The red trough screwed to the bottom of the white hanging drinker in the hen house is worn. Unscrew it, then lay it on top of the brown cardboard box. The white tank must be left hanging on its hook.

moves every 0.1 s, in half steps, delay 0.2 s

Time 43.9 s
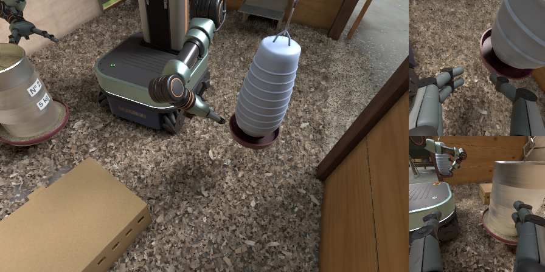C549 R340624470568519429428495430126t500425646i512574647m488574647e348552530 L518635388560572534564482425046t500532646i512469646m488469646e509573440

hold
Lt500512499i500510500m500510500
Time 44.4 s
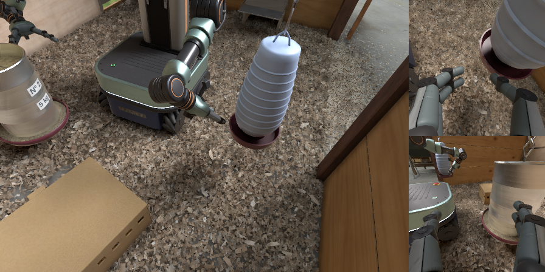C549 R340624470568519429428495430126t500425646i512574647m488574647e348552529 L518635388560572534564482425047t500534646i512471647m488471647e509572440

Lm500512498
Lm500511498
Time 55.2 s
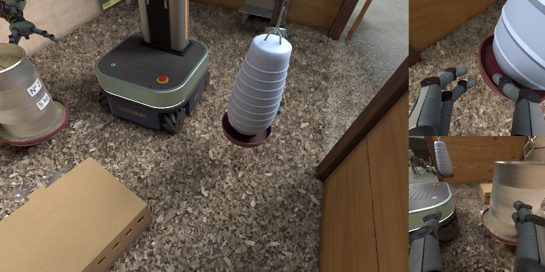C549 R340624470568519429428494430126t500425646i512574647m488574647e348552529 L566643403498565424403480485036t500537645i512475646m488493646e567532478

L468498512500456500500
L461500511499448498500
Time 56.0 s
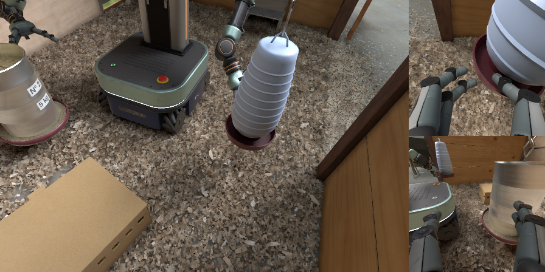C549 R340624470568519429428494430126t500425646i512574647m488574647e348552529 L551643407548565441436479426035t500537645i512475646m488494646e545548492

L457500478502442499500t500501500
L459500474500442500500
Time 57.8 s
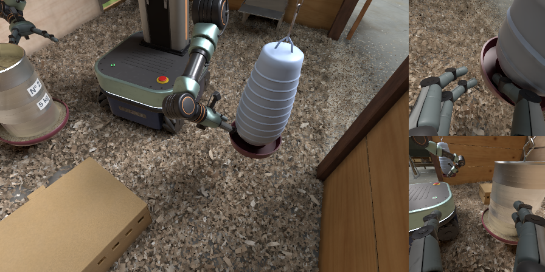C549 R340624470568519429428495430126t500425646i512574647m488574647e348552529 L530644388568565535560480422036t500537645i512475646m488494646e511571436

Lt500482499
Lt500480496i500507501m500507495
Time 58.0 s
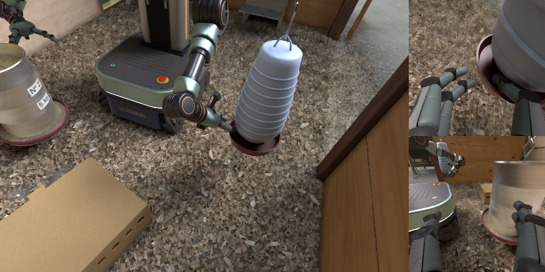C549 R340624470568519429428495430126t500425646i512574647m488574647e348552529 L530644388568565535560480422036t500537645i512475646m488494646e511571436

Lt500478492i500510499m500505495
Lt500478491i500511499m500507495
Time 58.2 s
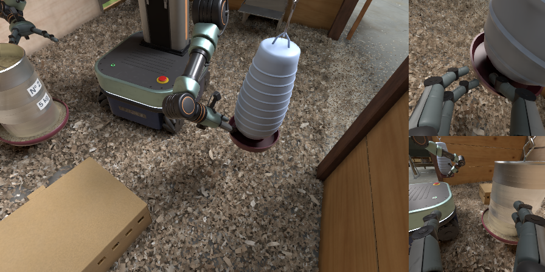C549 R340624470568519429428495430126t500425646i512574647m488574647e348552529 L530644388568565535560480422021t500527646i512479648m488499642e511571436

Lt500481492m500509493
Li500509498m500514491
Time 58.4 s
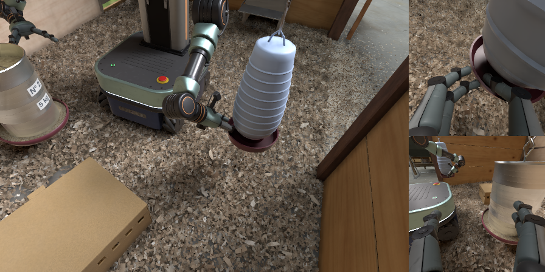C549 R340624470568519429428495430126t500425646i512574647m488574647e348552529 L530644388568565535560480422008t500517643i512484648m488499641e511571436

Li500514496
Li500514495m500514491
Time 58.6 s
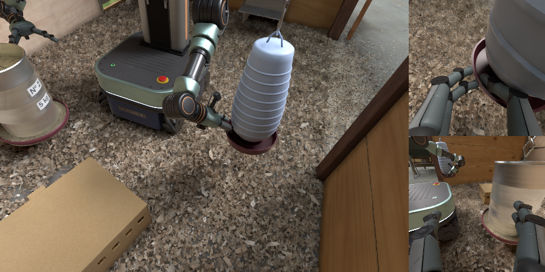C549 R340624470568519429428495430126t500425646i512574647m488574647e348552529 L530644388568565535560480422004t500513642i512486648m488497641e511571436

hold
hold
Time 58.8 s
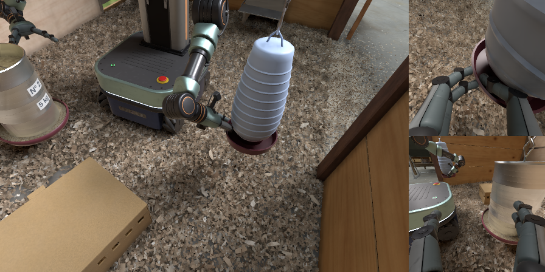C549 R340624470568519429428495430126t500425646i512574647m488574647e348552529 L530644388568565535560480422003t500513642i512487649m488498641e511571436

L506500512499512503500
L514498527499526503500
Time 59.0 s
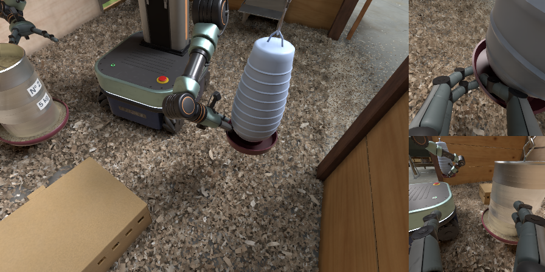C549 R340624470568519429428495430126t500425646i512574647m488574647e348552529 L530644388568565535560480422003t500513642i512488649m488498641e511571436

L522498543500538500500
L529498546499548498500
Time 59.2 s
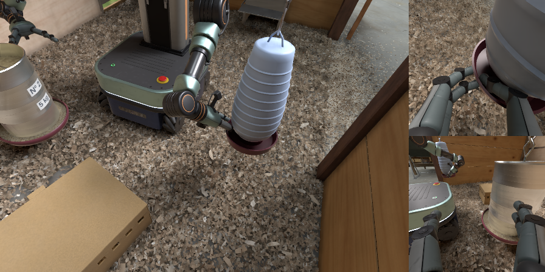C549 R340624470568519429428495430126t500425646i512574647m488574647e348552529 L531644389569565531555480419003t500513642i512488649m488498640e511572438

L534500548497552499500
L539498549497556499500
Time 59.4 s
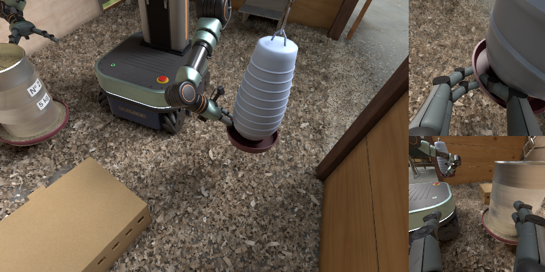C549 R340624470568519429428495430126t500425646i512574647m488574647e348552529 L534643393573565521543480412003t500513642i512488649m488498640e514572447

L541498544499554498500
L541500540499554498500
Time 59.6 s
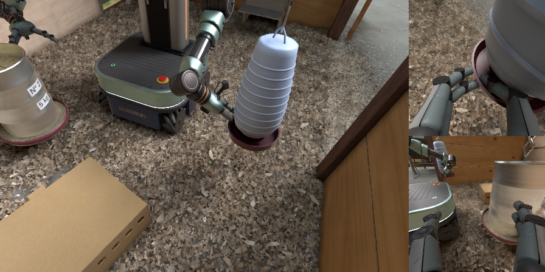C549 R340624470568519429428494430126t500425646i512574647m488574647e348552529 L538643398576565505524479405003t500513642i512488649m488499640e517572459

L540500529498554501500
L541500522498554501500
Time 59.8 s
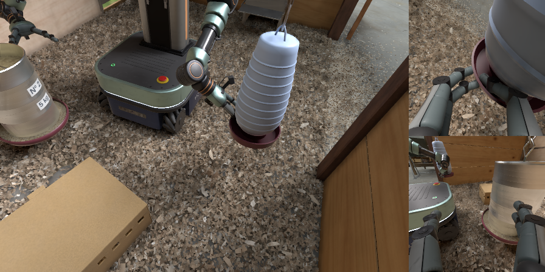C549 R340624470568519429428494430126t500425646i512574647m488574647e348552529 L542643402576564490505479402003t500513642i512488649m488499640e522569471

L541500514500554500500
L540500508500554500500m500506497
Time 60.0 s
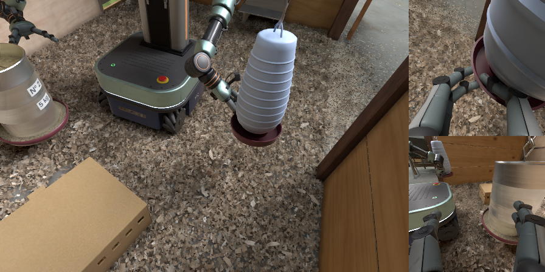C549 R340624470568519429428494430126t500425646i512574647m488574647e348552529 L546643405572565475485478403003t500513643i512487648m488500640e527564480

L540500504498556501500m500509495
L541502501498554501500m500512493
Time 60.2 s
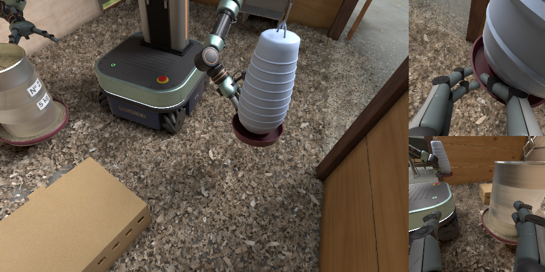C549 R340624470568519429428494430126t500425646i512574647m488574647e348552529 L550643405566564461467479408003t500514643i512487648m488500640e534559485

L542502498500554500500m500513492
L542500494500556500500m500513491
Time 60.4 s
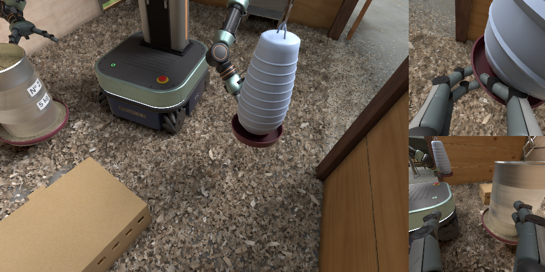C549 R340624470568519429428494430126t500425646i512574647m488574647e348552529 L554643405557564448449478417003t500514643i512488648m488500640e542553488

L539500489501556502500m500513491
L536500483501554502500
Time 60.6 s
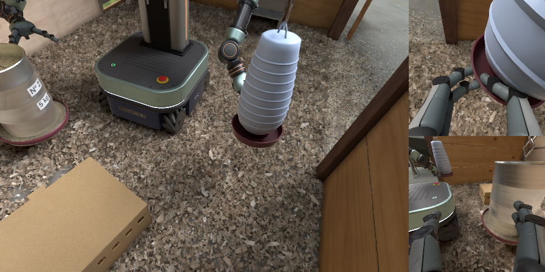C549 R340624470568519429428494430126t500425646i512574647m488574647e348552529 L559643405546564438433479429003t500514643i512488648m488500640e549547489

L534500482498552501500
L528500481498548501500
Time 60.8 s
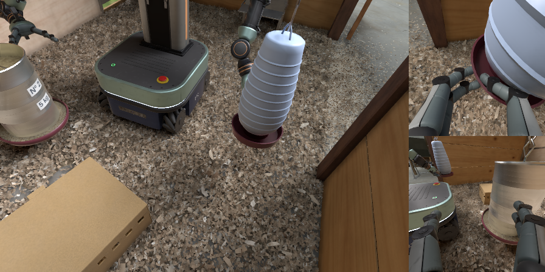C549 R340624470568519429428494430126t500425646i512574647m488574647e348552529 L562643403532564430421478443003t500514643i512488648m488500639e557541486

L527500482500542500500
L521500480500538500500
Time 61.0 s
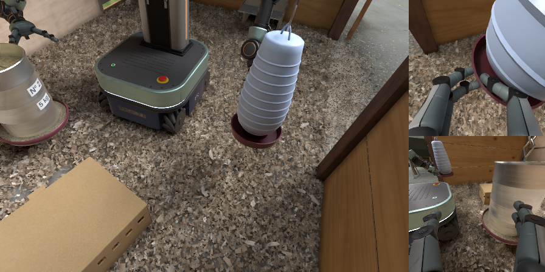C549 R340624470568519429428494430126t500425646i512574647m488574647e348552529 L565643401519564425412478458003t500514643i512488648m488500639e562537483

L517500480500534500500
L514498479501534502500
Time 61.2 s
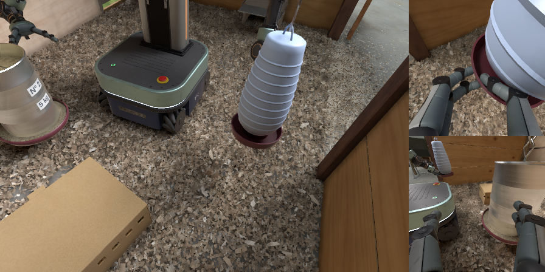C549 R340624470568519429428494430126t500425646i512574647m488574647e348552529 L568643399508564424407478472003t500514643i512488648m488500639e565535479

L514498479501534502500
L512498476498536501500
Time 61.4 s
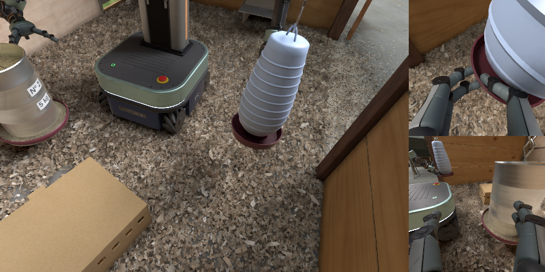C549 R340624470568519429428494430126t500425646i512574647m488574647e348552529 L570643397499564423404479483003t500514643i512488648m488501639e567534476

L510498477498536501500i500509497m500507497
L508498480501532502500i500506498m500511495
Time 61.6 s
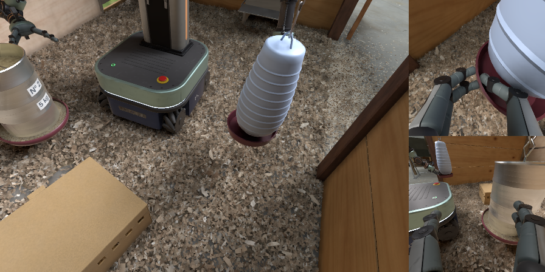C549 R340624470568519429428494430126t500425646i512574647m488574647e348552529 L571643394487564424402479499000t500514643i512493647m488500639e569534470

L507498483501528502500
L503498489501518502500m500512493
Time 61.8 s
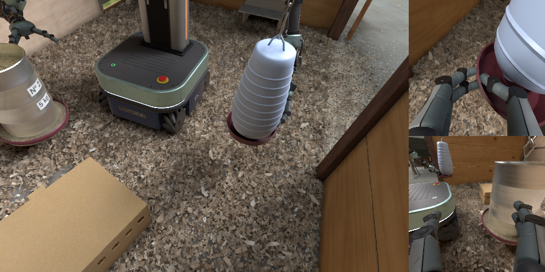C549 R340624470568519429428494430126t500425646i512574647m488574647e348552529 L572643392478564427403479510001t500514643i512493647m488499640e569535467

Lm500513492
Lm500513491
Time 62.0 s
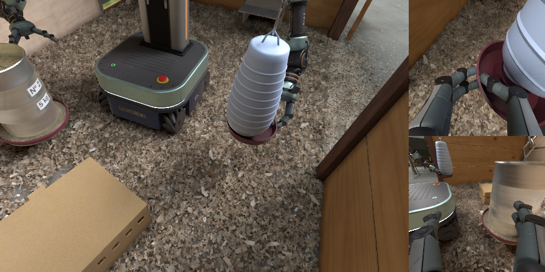C549 R340624470568519429428494430126t500425646i512574647m488574647e348552529 L573643391473565428404478517001t500514643i512493647m488499640e569536465

hold
hold
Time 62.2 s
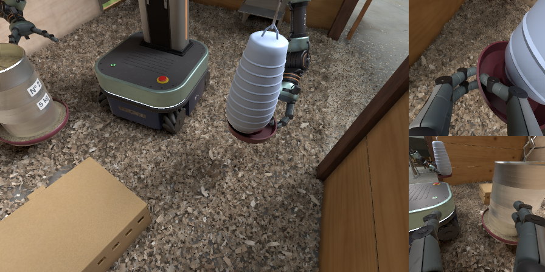C549 R340624470568519429428494430126t500425646i512574647m488574647e348552529 L573643391472565429404478518000t500513643i512493647m488499640e569536465

hold
hold
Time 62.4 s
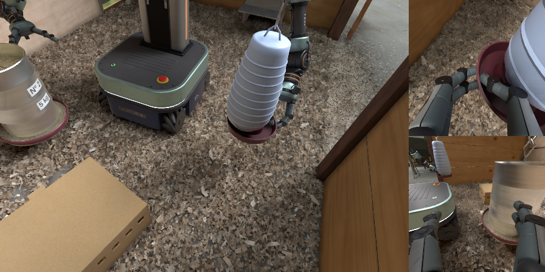C549 R340624470568519429428494430126t500425646i512574647m488574647e348552529 L573643391472565429404478518000t500513643i512493647m488499639e569536465

hold
hold
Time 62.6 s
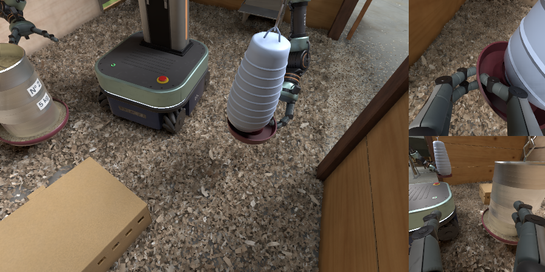C549 R340624470568519429428494430126t500425646i512574647m488574647e348552529 L573643391472565429404478518000t500514643i512493647m488499639e569536465

hold
hold
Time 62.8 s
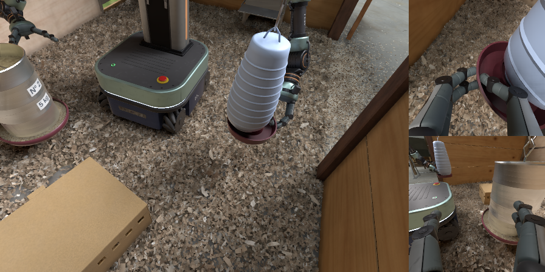C549 R340624470568519429428494430126t500425646i512574647m488574647e348552529 L573643391472565429404478518000t500513643i512493647m488499639e569536465

hold
L500504500
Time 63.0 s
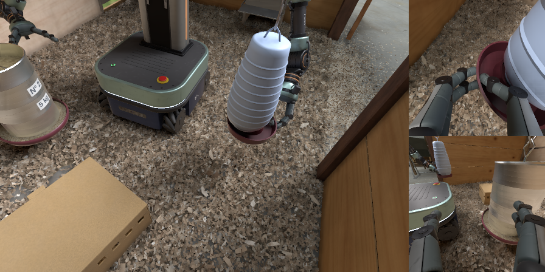C549 R340624470568519429428494430126t500425646i512574647m488574647e348552529 L573643391472565429404478518000t500513643i512493647m488499639e569536465

L500512500
L500522500
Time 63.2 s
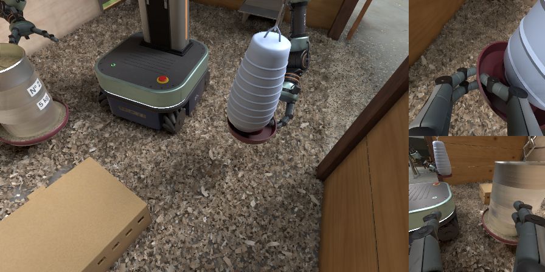C549 R340624470568519429428494430126t500425646i512574647m488574647e348552529 L573643391472565429404478518000t500513643i512493647m488499639e569536465

L500530500
L500538500
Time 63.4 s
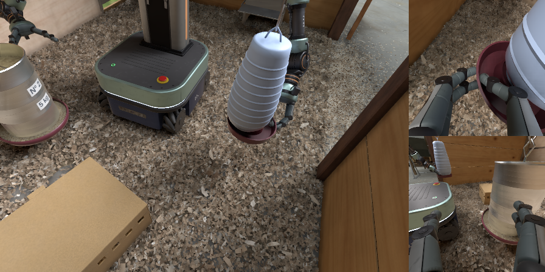C549 R340624470568519429428494430126t500425646i512574647m488574647e348552529 L573645391472565429404478518000t500513643i512493647m488499639e568537465

L500542500503500501500
L500540500504500500500
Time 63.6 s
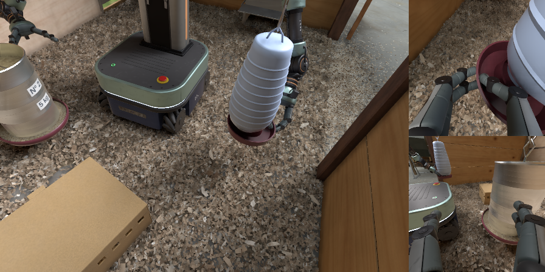C549 R340624470568519429428494430126t500425646i512574647m488574647e348552529 L573649391472564429404478518000t500513643i512493647m488499639e565541464

L496536502505500502500
L483534516505498502500
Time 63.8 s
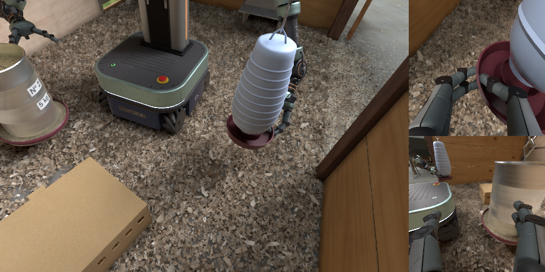C549 R340624470568519429428494430126t500425646i512574647m488574647e348552529 L573654391472565429404478517000t500513643i512493647m488499639e561547462

L469532532505496502500
L449530549503496501500
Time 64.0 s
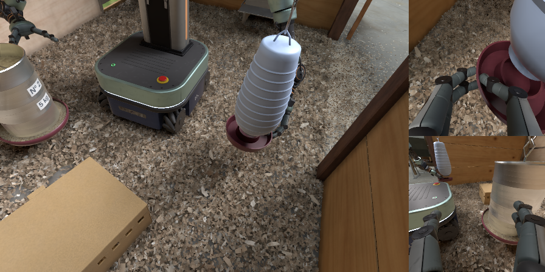C549 R340624470568519429428494430126t500425646i512574647m488574647e348552529 L572658391472566431404477517000t500513643i512493647m488499639e558550459

L428530556503494501500
L407526551501494502500
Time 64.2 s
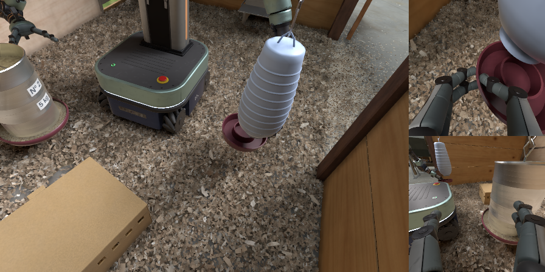C549 R340624470568519429428494430126t500425646i512574647m488574647e348552529 L566662397473567431404476515000t500513643i512493647m488499639e555553463

L389522538501496502500
L384514511
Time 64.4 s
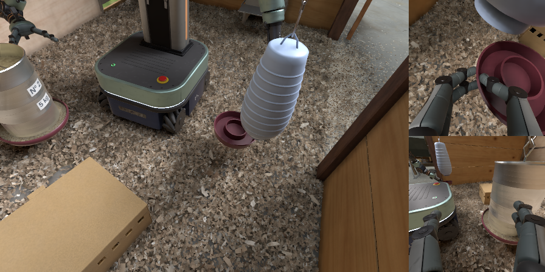C549 R340624470568519429428494430126t500425646i512574647m488574647e348552529 L560665401474568431404476513000t500513643i512493647m488499639e554553466

L382506485500498500500
L385498461500496500500
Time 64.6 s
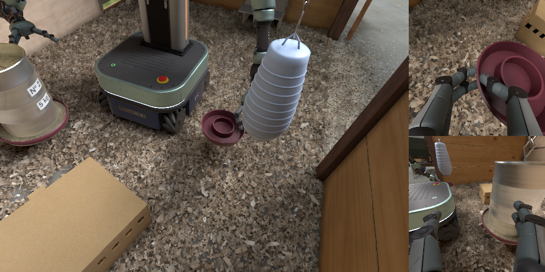C549 R340624470568519429428494430126t500425646i512574647m488574647e348552529 L548667405475568431404476511000t500513643i512493647m488499639e550554472

L390492445502496499500
L401486432503496501500
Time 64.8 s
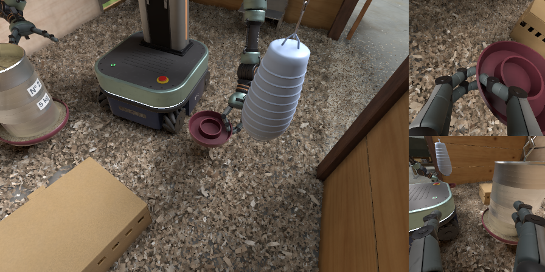C549 R340624470568519429428494430126t500425646i512574647m488574647e348552529 L532667401476568430403476510000t500513643i512493647m488499639e544557477

L403482422501496502500
L407480418
